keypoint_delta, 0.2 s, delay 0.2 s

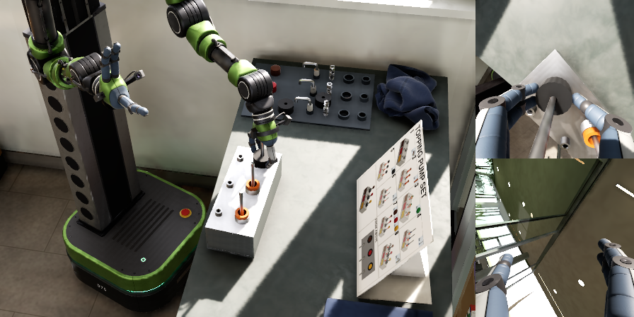R -264 922 1146, 43 -69 -57, -42 -72 56, 126, tips 0 -75 146, 12 74 147, -12 74 147. L 31 1416 1401, -5 99 11, 45 12 -89, 50, tips 0 34 145, 12 -33 146, -12 -33 147. Base. Camera 1551, -2 71 70, 100 3 0

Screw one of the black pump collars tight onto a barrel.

R500500500t500500500i500500500m500500500 L492501499480497513549502493t500487497i500510498m500510498 B500500500
